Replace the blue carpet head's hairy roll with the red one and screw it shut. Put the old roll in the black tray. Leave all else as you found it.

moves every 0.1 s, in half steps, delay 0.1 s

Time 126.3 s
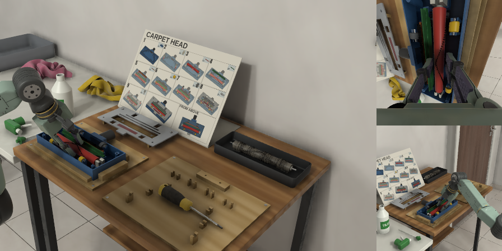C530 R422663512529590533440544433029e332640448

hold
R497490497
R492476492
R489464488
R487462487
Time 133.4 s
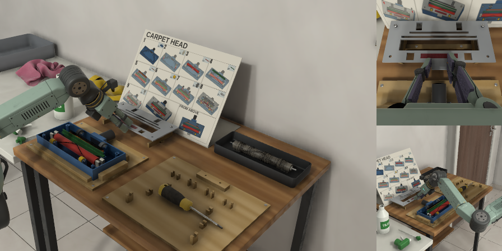C530 R452663547543577548575500434035e356648470

R494454491
R481434478
R467432462
R448452444
R437476428
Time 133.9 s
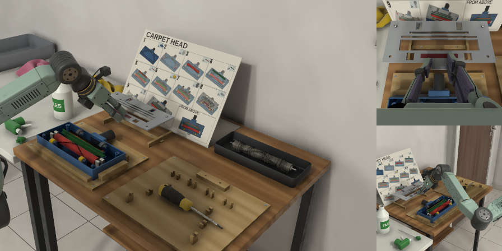C530 R445649539543576548575500434035e350642467

R431494421
R431500419e442534433
R426500418e445534428
R429500420500502500500e445528422
R429502420e451528419
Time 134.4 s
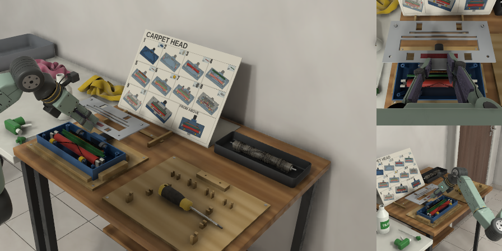C530 R426648517543576549575501434035e334649448

R434504427e460528421
R450514442
R464524459
R481532478
R492534492
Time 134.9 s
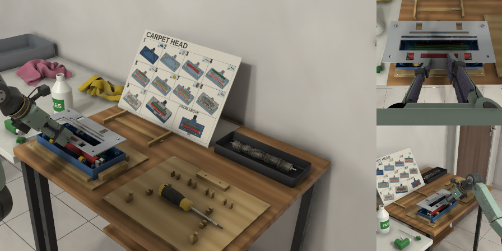C530 R414651504543576549574501433035e327656433

R500522498
hold
hold
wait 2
R498504500500498498500
R498508500
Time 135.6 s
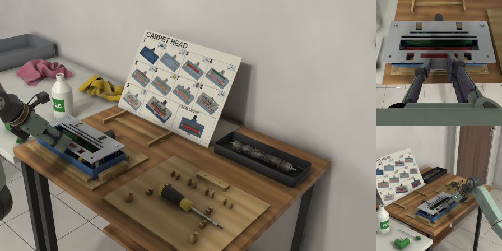C530 R414655504543576548574501433035e327659430

R498510500
R500508500
R500506500
R500506498
R500506498
